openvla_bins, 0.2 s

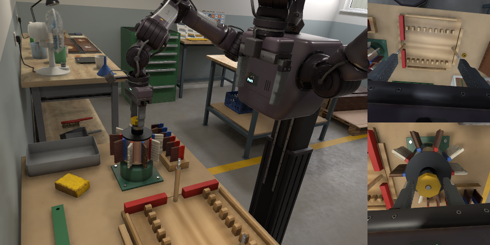R -152 -10 903, -9 90 43, -51 -41 76, 51. L 166 -75 628, -9 90 43, 46 42 -79, 110. Base. Camera 609, 9 -90 -43

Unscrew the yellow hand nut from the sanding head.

128 128 128 121 201 162 117 128 128 128 128 128 128 255 128 128 128
